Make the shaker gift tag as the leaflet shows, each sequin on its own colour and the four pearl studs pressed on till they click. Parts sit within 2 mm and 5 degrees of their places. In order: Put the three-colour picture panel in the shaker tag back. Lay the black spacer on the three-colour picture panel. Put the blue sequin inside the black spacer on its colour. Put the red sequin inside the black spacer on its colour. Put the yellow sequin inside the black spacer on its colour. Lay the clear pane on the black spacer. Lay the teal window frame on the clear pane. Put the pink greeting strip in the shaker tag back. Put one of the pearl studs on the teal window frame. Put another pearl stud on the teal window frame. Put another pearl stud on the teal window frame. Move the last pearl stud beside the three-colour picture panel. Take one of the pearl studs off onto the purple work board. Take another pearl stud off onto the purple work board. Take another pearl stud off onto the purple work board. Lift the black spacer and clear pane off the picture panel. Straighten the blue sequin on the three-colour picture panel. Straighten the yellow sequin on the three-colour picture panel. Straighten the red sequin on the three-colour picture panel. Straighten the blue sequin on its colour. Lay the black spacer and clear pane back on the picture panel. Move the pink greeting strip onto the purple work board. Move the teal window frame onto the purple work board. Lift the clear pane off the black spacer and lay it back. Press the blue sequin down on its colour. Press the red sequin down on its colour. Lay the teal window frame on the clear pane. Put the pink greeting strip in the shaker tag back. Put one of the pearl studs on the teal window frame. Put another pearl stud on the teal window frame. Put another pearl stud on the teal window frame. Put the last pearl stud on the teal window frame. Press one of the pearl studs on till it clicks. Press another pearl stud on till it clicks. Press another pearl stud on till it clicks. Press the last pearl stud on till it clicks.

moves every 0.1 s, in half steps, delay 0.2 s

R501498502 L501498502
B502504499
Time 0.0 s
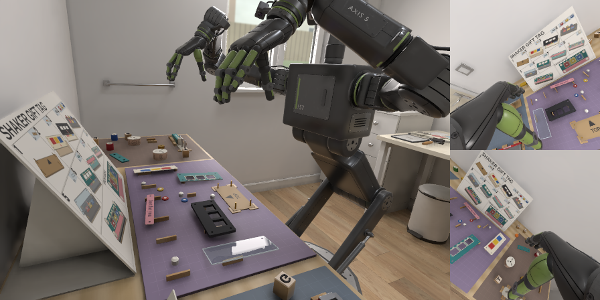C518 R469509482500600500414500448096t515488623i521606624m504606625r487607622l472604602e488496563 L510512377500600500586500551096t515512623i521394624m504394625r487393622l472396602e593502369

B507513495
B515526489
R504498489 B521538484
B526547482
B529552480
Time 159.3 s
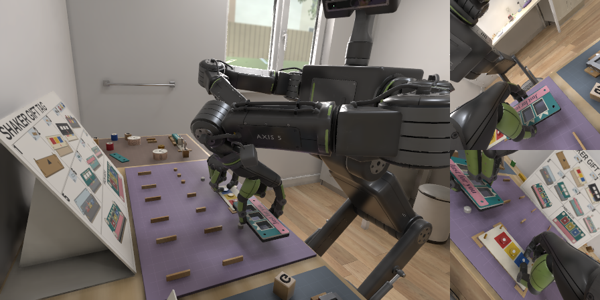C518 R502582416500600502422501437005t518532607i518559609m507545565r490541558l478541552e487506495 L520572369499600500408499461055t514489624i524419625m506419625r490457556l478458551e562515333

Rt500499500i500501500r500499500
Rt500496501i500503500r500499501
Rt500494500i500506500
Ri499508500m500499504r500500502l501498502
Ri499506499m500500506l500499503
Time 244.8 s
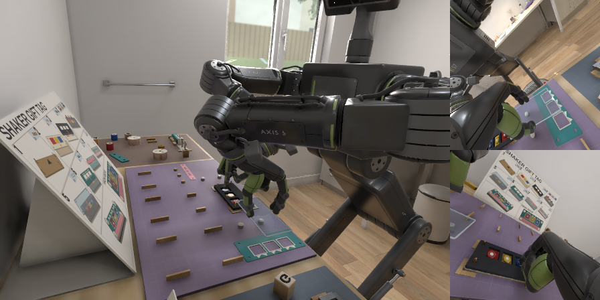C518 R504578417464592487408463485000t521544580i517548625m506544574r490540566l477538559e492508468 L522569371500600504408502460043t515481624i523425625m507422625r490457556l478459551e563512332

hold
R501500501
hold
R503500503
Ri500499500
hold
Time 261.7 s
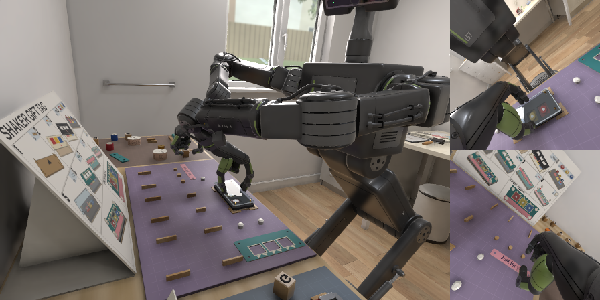C518 R472569451499600501409499458014t517526606i517568607m506543574r490540566l479539560e499497535 L508576409500600503409502459043t515481624i523425625m507422625r490457556l478459551e542517357

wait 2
L501500499
L501502499
L501504499
L501504499
hold
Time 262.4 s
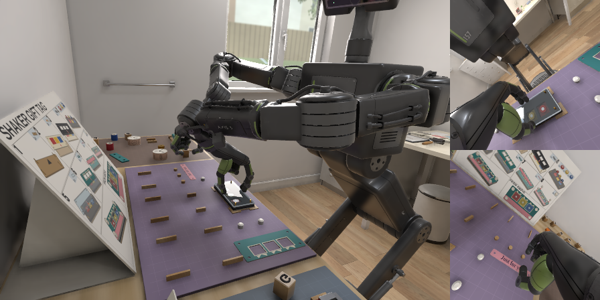C518 R472569451499600501409499458014t517526606i517568607m506543574r490540566l479539560e499497535 L508577409500600503409502459043t515481624i523425625m507422625r490457556l478459551e542518357

L504500499
L504500499
Lm499507498
L501500499t501492499i500502500m499504499r500501502l500500501
Lt501501500i500496500m499499499r500501504l501501505
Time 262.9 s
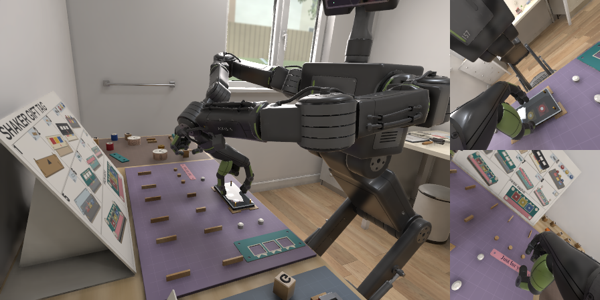C518 R472569451499600501409499458014t517526606i517568607m506543574r490540566l479539560e499497535 L508578409500600503409501459043t514481624i523425625m507422625r490457556l478459551e542518357

Lt501508500i501493500m500495500r500503507l501503506
L503500500t501509500i501492500m500495500r500502507l501502506
Lt501510500r500501505
Lt500508500i500498500r500500502l500500503
Lt500503500r500500502
R503500500 Lt500499500
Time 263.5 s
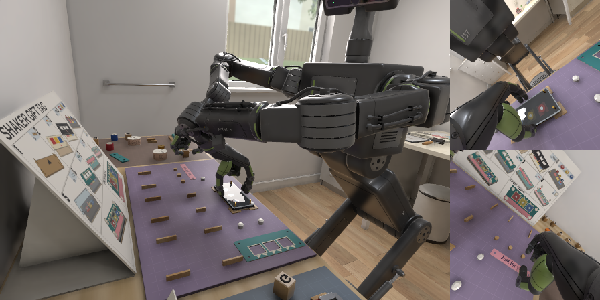C518 R472569451499600501409499458014t517526606i517568607m506543574r490540566l479539560e499497535 L508578409500600503409501459057t515489624i524417625m506417625r490460564l479461558e542518357

R503512500 L503494500
R503524500 L503492500
R501530499 L501488499
R501530499 L501484499
R503522500 L501482499
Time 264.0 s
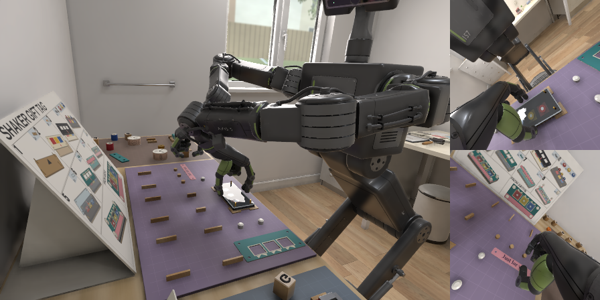C518 R472572451499600501409499458014t517526606i517568607m506543574r490540566l479539560e498499535 L508577409500600503409502459059t515491624i524417625m506417625r490460566l479461560e542518357

R503512500 L503480497500498500500t500501500i500499500m500498500
R503504500 L508480489500490500500
L513480476500478500500
L519484452499458499500i500499500
L525488432499438499500e566488413
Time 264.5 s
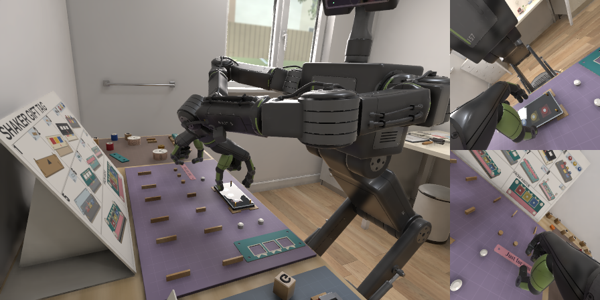C518 R472577451499600501409499458014t517526606i517568607m506543574r490540566l479539560e497501534 L508573408500600503410502456060t515491624i524416625m506415625r490460566l479461560e542516355

R503498497 L531494421499428499500
L532496419499426499500
L531496421499424499500
L531498421499424499500e608494430
L531498421499424499500e613488440
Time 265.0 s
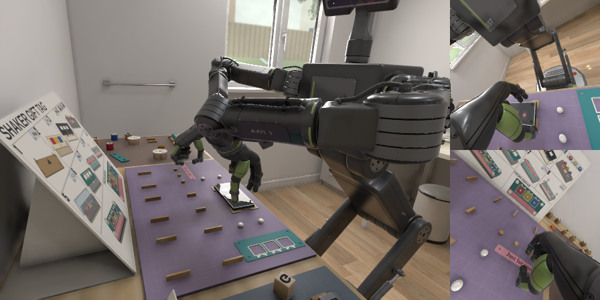C518 R472578451499600501409499458014t517526606i517568607m506543574r490540566l479539560e497502533 L515571391500600501446501416061t515491624i524415625m506415625r490460566l479461560e561515334

L529498419497426500500e611490453
L531500421499426501500e613494462
L528502426499430501500
L522508446500448500500
L512510467500470500500
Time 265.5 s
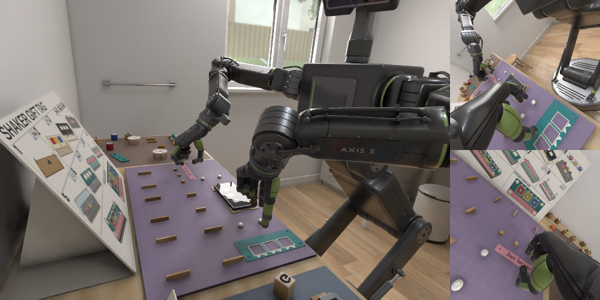C518 R472578451499600501409499458014t517526606i517568607m506543574r490540566l479539560e497502534 L522571369499600500514500401061t515491624i524415625m506415625r490460566l479461560e591513319

L506510486499486499500
L501508496
L501504501
hold
L503500503
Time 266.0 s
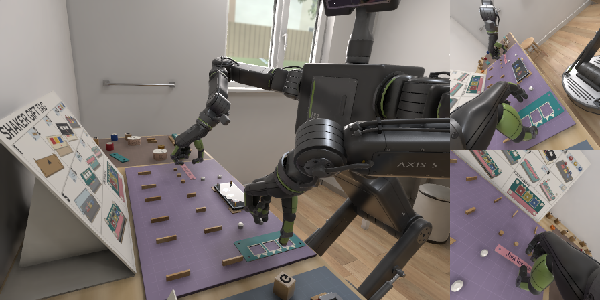C518 R472578451499600501409499458014t517526606i517568607m506543574r490540566l479539560e497502533 L525573361500600499541499409061t515491624i524415625m506415625r490460566l479461560e603513317

hold
hold
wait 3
R500498503 L500498503
hold
R500498503
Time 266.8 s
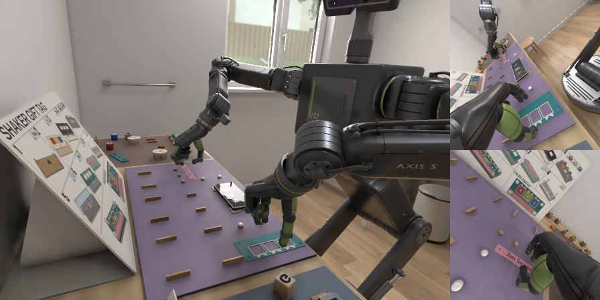C518 R472578451499600501409499458014t517526606i517568607m506543574r490540566l479539560e497502533 L525574361500600499540499408061t515491624i524415625m506415625r490460566l479461560e603513317

hold
hold
L501510501
L501522501501500501500
L500526500
L501520499
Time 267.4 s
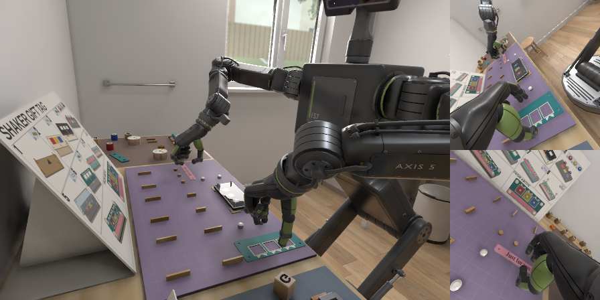C518 R472578451499600501409499458014t517526606i517568607m506543574r490540566l479539560e497502534 L525575361500600499540499408061t515491624i524415625m506415625r490460566l479461560e602514317

L501514501
L501508501t500493500i500507500m500506500
Lt500487500i500513500m500512500
Li500512500m500512500
Lt500499500i500501500m500501500
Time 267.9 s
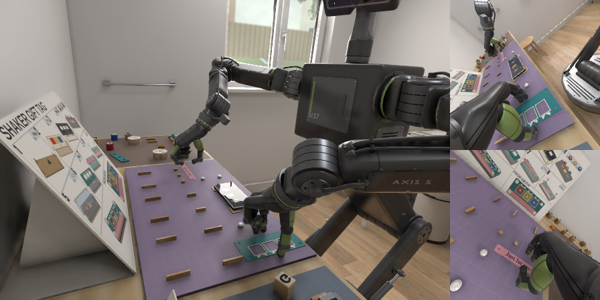C518 R472578451499600501409499458014t517526606i517568607m506543574r490540566l479539560e497502534 L525580361500600500540500408059t515490624i524416625m506416625r490460566l479461560e602516317

Lt500496499i500501499m500501499r500500499l500499499
Lt501490498i499503499m500504498r500500497l501500497
Lt501485498i499507499m500507498
L501496501t501486498r500500497l501499497
L501494501r500500497l501499497
L501488501r500500497
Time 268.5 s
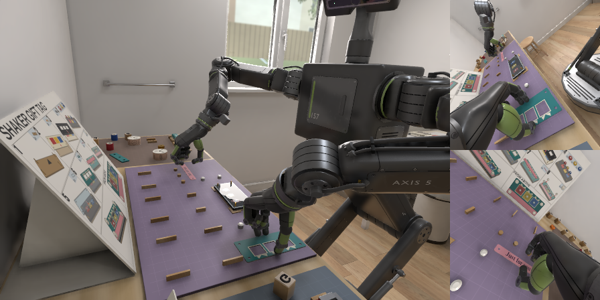C518 R472578451499600501409499458014t517526606i517568607m506543574r490540566l479539560e497502534 L525580361499600500540500408044t515482624i524425625m506422625r490460564l479461557e602516317

L501482501r500500497l500500498
L501476501
L500472503500502500500r500499497l500500498
L497470511500512500500
L495470525500524500500e469484503
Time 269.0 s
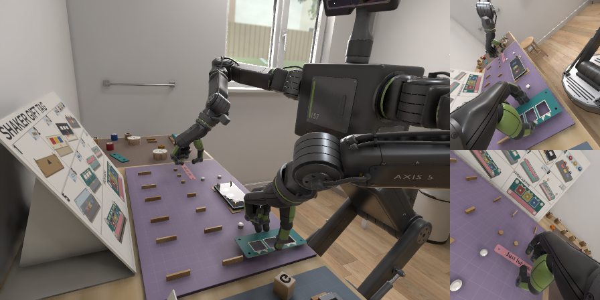C518 R472578451499600501409499458014t517526606i517568607m506543574r490540566l479539560e497502534 L525577361499600500540500408043t514482624i524425625m506422625r490460560l479460554e602515317

L486476548500544500500r499499498l500499499
L478482568500562500500
L472490579500572500500
L472494582500576500500r500498499l500499499
L474498584500576500500e382504557
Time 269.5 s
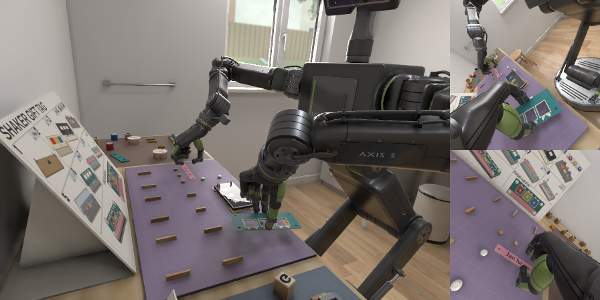C518 R472578451499600501409499458014t517526606i517568607m506543574r490540566l479539560e497502534 L522571370499600500510500401043t514482624i524425625m506422625r490459557l478459552e590513319

L474498584500576500500e385496569
L474498581499576501500
L474498581499576501500
L474500581500574500500
L477504575500568500500e422502600
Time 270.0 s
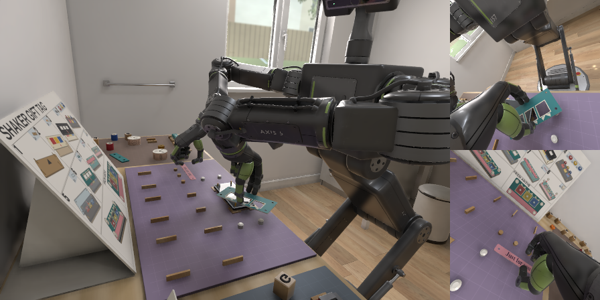C518 R472578451499600501409499458014t517526606i517568607m506543574r490540566l479539560e497502534 L514570392500600500443500418043t514482624i524425625m506422625r490457556l478458551e559514335

L483506557501552501500e444496580
Re499496493 L492506534500532503500e469500551
L499508513499514501500
L500506503
L501508499500500500500
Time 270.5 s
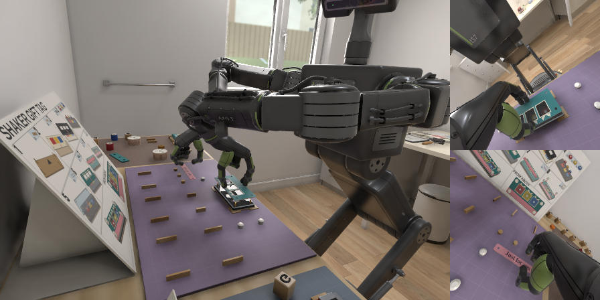C518 R472578452499600501409499459014t517526606i517568607m506543574r490540566l479539560e497502534 L508572409500600500409500458043t514482624i524425625m506422625r490457556l478458551e541515357

L501502499
hold
hold
hold
hold
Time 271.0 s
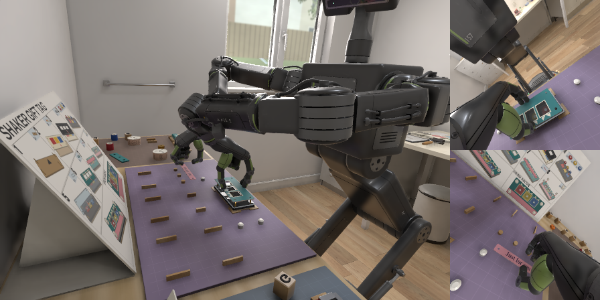C518 R472578451499600501409499458014t517526606i517568607m506543574r490540566l479539560e497501534 L508573410500600500408500460043t514482624i524425625m506422625r490457556l478458551e541516358

hold
L504498499
hold
L503498497
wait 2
L503500500
L503502500499498499500
L503502500
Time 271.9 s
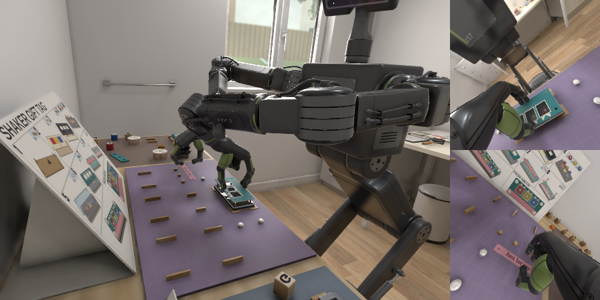C518 R472578451499600501409499458014t517526606i517568607m506543574r490540566l479539560e497501534 L508573409500600500408500460043t514482624i524425625m506422625r490457556l478458551e541516358

L503502500499498499500
hold
hold
hold
L501498501499498501500
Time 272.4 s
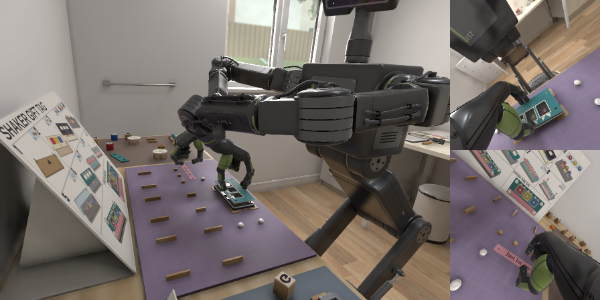C518 R472578451499600501409499458014t517526606i517568607m506543574r490540566l479539560e497501534 L508574409501600499409500459043t514482624i524425625m506422625r490457556l478458551e541516358

L501500501497496500500
L501502501
L501504499
hold
L503502500
L503502500
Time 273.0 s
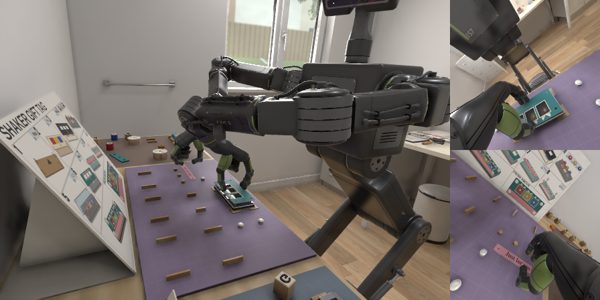C518 R472578451499600501409499458014t517526606i517568607m506543574r490540566l479539560e497501534 L508575410501600498410500457043t514482624i524425625m506422625r490457556l478458551e541516359

L503502500
L501502499
hold
L504500499
hold
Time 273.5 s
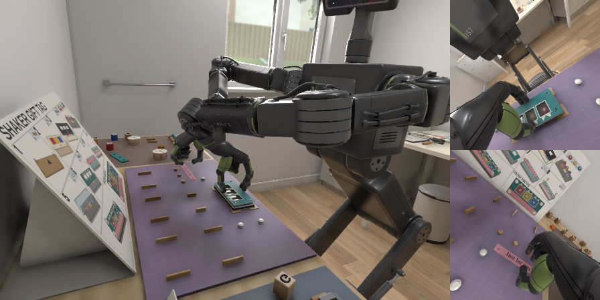C518 R472578451499600501409499458014t517526606i517568607m506543574r490540566l479539560e497501534 L508576410501600498410500457043t514482624i524425625m507422625r490457556l478458551e541517359

hold
L501498499
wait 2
R503514500501498501500
R504528499501496501500 L503500500t502490498i500505499m500506499
R504530499 L503502500t501491499i500504500m500505499
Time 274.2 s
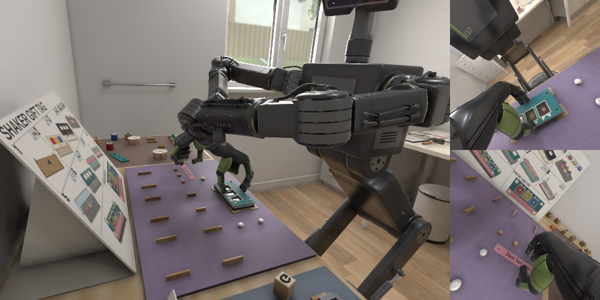C518 R472578451499600501409499458014t517526606i517568607m506543574r490540566l479539560e497501534 L508576410501600498410500457043t514482624i524425625m507422625r490457556l478458551e541517359

R503522500 L501502499t501492499i500503500
R503516500 Lt501493500
R501508499t501505500i501496500 Lt501494499m499504499
Ri500496501 Lt501497500i499500500m499502500r500501502l500501501
Ri500496501 Lt501503500i500495500m500497500r500502506l501502505
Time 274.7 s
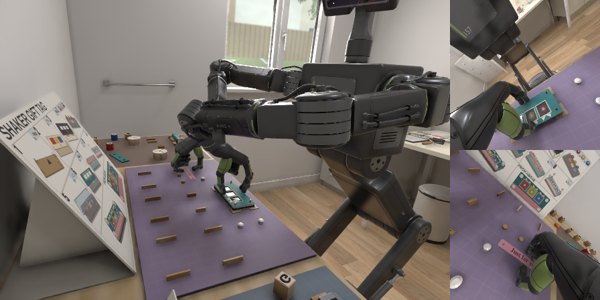C518 R472584451498600501410499457014t517526606i517567607m506543574r490540566l479539560e496505532 L508577410501600498410500457043t514482624i524426625m507423625r490457556l478458551e541518359

R503504500i500496501 Lt501507500i500491500m500494500r500501506l500501505
Ri500496500 Lt500508500m500494500r500501504l500501504
Rt500502500i500495500 Lt500507500r500500502
Rt500502500 L503498500t500503500r500500502l501500502
Rt500503501i501496501 Lr500500502
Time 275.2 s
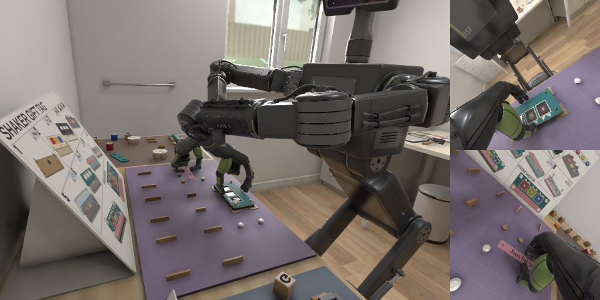C518 R471584451498600501410498457007t518531606i518563607m506543574r490540566l479539560e496505532 L508577409501600498410500457055t515488624i524418625m506418625r490459562l478460556e541518359

Rt500500501i500500501 Lr500500502l501500502
Rt500501499i500498499m500500499r500500498l500500499 Lt500499500r500500502
Ri500497498m500500497r500500497l500500497
R506502500t500502499 L501496499r500501501l500501501
R506498500m500500497r500500497l501500497 L503492500r500501501
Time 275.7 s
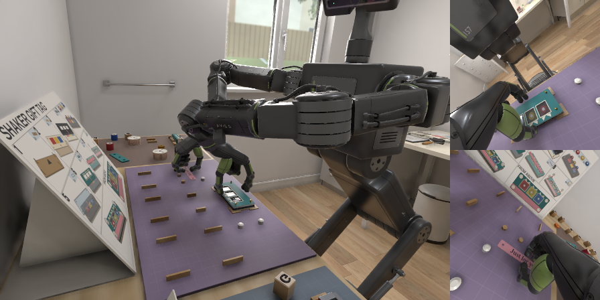C518 R471584451498600501410498457005t518532606i518561607m506543574r490540565l479539559e496505532 L508577410501600498410500457059t515490624i524417625m506417625r490459565l479460559e541518359

R506492500m500500497r500500497l501501498 L503488500l500500501
R504484501 L503484500
R503476500m500500497r499501498l500501498 L504482499
R503470497 L503482497
R513466487 L503484489500490500500
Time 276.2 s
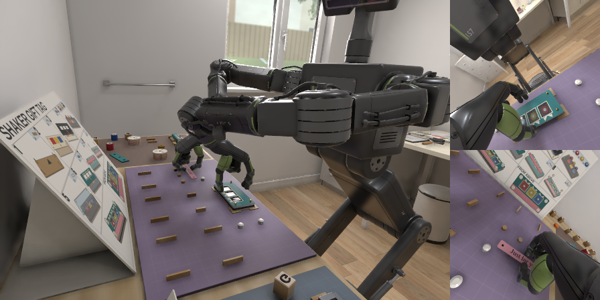C518 R472582451498600501410499457005t518532606i518561607m506544569r491540561l479540555e496504533 L508575410501600498410500457058t515490624i524417625m506417625r490460566l479461560e541517359

R527464476m500501498r500501499l500500499 L503484477500478500500e518488470
R551472452 L505486458500458503500e536488443
R572482430500502500500 L507488439500438503500e556494420
R581492420 L508494426501428501500e569498413
R586496419500502500500 L508498424501424501500e577498416
